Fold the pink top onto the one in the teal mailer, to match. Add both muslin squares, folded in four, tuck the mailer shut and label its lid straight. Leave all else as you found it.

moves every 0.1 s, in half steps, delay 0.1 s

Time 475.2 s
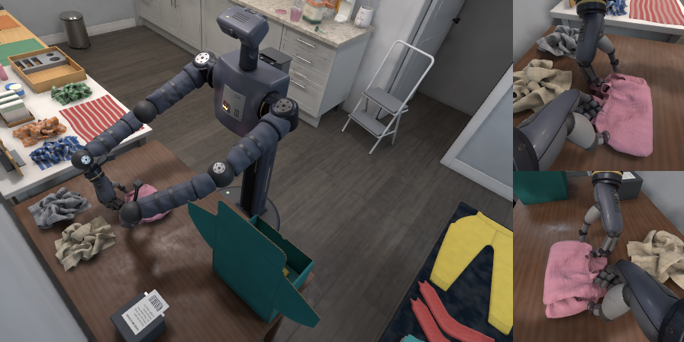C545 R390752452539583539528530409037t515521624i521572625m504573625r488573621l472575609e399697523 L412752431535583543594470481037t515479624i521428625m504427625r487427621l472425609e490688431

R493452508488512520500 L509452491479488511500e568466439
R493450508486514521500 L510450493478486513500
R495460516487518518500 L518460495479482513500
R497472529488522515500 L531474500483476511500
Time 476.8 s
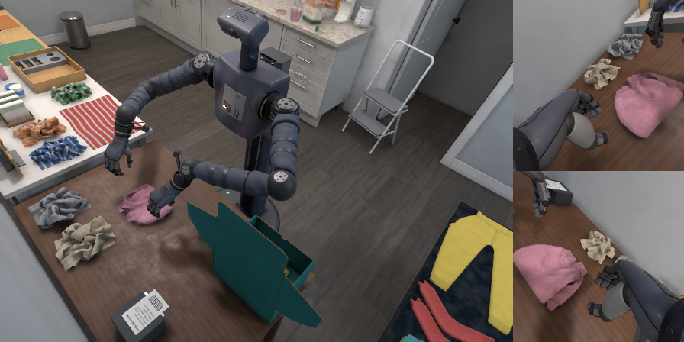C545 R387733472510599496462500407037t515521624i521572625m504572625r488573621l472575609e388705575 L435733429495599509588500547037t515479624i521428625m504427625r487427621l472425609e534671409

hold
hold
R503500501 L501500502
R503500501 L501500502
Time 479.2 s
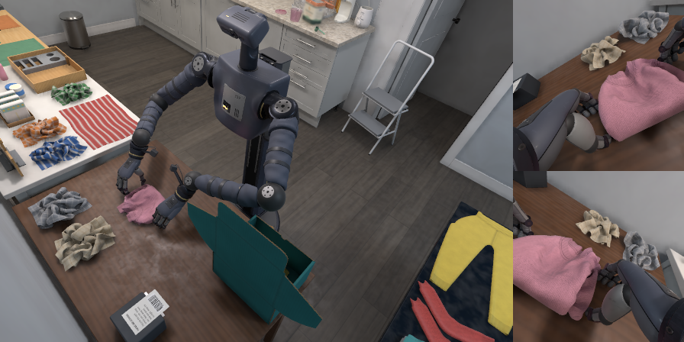C545 R395759468516598487437500422057t515511624i521583625m504583625r488583621l472585609e399720575 L432759437485598515571500570051t515486624i521420625m504420625r487419621l472417609e529692415

R514500488 L488500511e481498503
R512500489 L488500511
R512500489 L488500511
R512500489 L488500513
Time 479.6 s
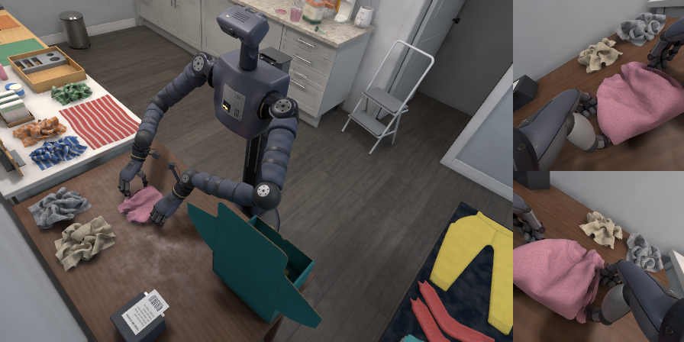C545 R398759466516598487437500422057t515511624i521583625m504583625r488583621l472585609e401721572 L430759439485598515571500570051t515486624i521420625m504420625r487419621l472417609e526692415

L493500508
hold
R500500500
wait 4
R499500498 L499500498
hold
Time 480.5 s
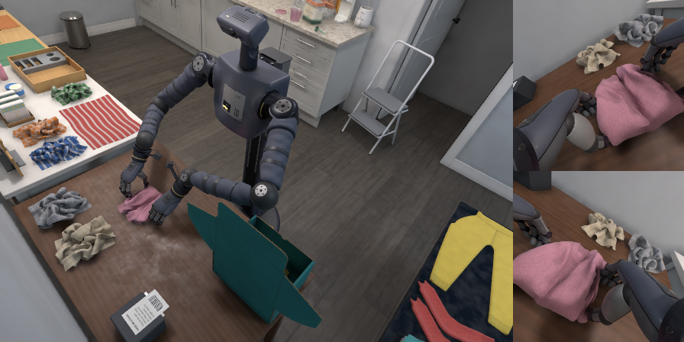C545 R399759465516598487437500422057t515511624i521583625m504583625r488583621l472585609e401722571 L429759440485598515571500570051t515486624i521420625m504420625r487419621l472417609e525692416

hold
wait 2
R496496504 L504496496t500505500i500496500m500496500r500496500l501498501
R489494510500502500500 L512494492
R487494513 L512492489499498498500l500497500
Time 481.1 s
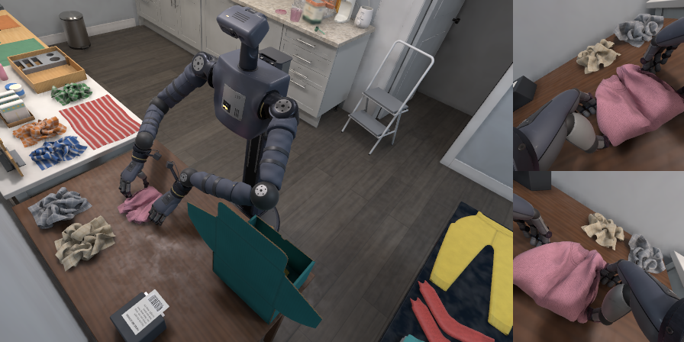C545 R398758465516598487437500422057t515511624i521583625m504583625r488583621l472585609e400721572 L429758439485598515571500570056t515489625i521418625m504418625r487417621l473416609e526691415

R488490515500498500500 L512488492t500501500
R483466520501488502500 L508466498496500497500
R479440524503478505500e461456520 L506442504495500494500l500499500e495466489
R476430528505474509500e456446520 L505430509495500494500e486458489
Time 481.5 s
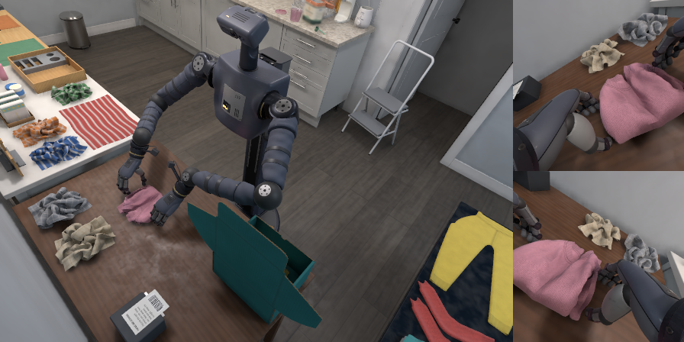C545 R395753469515598488441500419057t515511624i521583625m504583625r488583621l472585609e396716576 L432753438487598513571500571060t515491624i521416625m504416625r487415621l472414609e527687414

R474432529505472509500 L501434515495500494500e481464494
R473450536504470507500 L490454530495498494500e463480503
R471468544503470505500 L480476546495496494500e443490511
R467476550503470505500 L477488556495496494500e437498516
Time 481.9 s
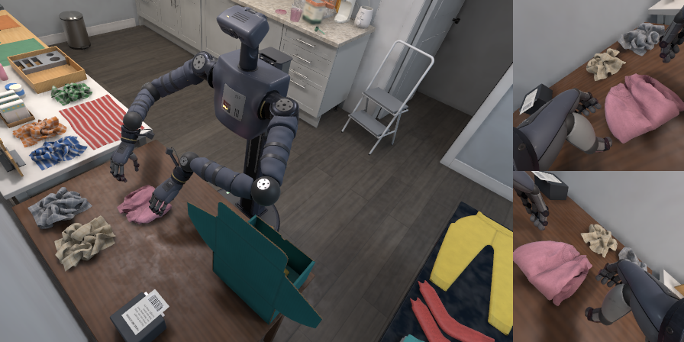C545 R389741477511599494460499408057t515511624i521583625m504583625r488583621l472585609e389705583 L431741443491599509570500572060t515491624i521416625m504416625r487415621l472413609e519682414

R467476550504470507500 L475488557493496495500
R469476549504470507500 L477488556495496494500
R471478544501470506500 L479490551495496494500
R480486528500482504500 L487494531
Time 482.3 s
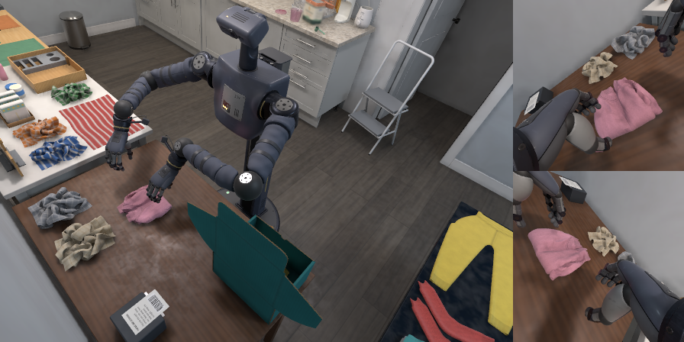C545 R382736488506600498482500402057t515511624i521583625m504583625r488583621l472585609e387697592 L426739455495600504567500574060t515491624i521416625m504416625r487415621l472413609e505683419

hold
hold
hold
hold
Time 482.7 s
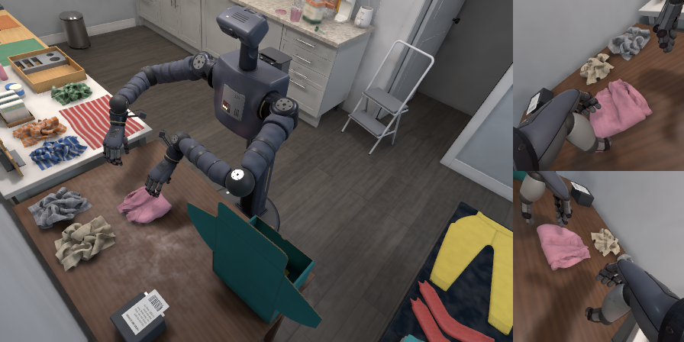C545 R380734490505600499487499401057t515511624i521583625m504583625r488583621l472585609e387696593 L425738457496600503567500574060t515491624i521416625m504416625r487415621l472413609e504683420

L494520510498500501500
L487540518495500503500
L486548521493500504500
L487544518495500503500e477520521
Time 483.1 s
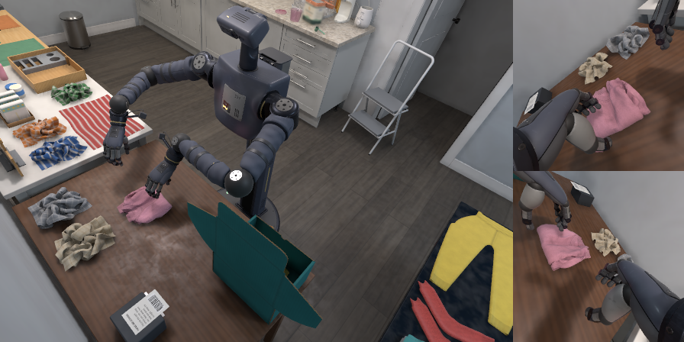C545 R380735490505600499487499401057t515511624i521583625m504583625r488583621l472585609e387696593 L423744459495600501567503574060t515491624i521416625m504416625r487415621l472413609e501687423

L493536513496500502500
L498528505
L501526502498500501500
L500524500
